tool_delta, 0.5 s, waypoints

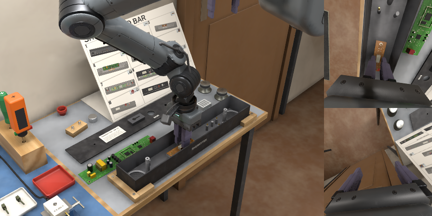R 229 598 1450, 0 100 0, -89 0 -45, 94. L 63 793 938, 0 100 0, -69 0 72, 17. Base. Camera 835, 0 58 81, 100 0 0

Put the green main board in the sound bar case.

R500500500 L553526444500500501500 B500500500
